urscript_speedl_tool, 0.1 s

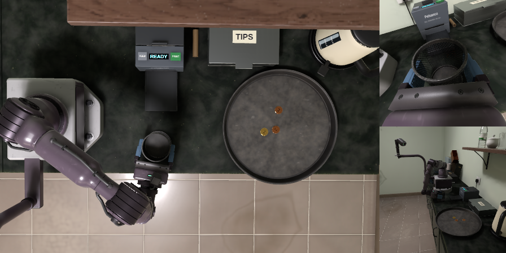R -68 1040 -96, 18 21 96, 98 0 -18, 79. Camera 1100, 3 100 -4, 100 -3 0

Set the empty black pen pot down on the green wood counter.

speedl(in_tool([-0.003, 0.003, 0.003, 0.00, 0.00, 0.00]), a=5)
rq_move(0)
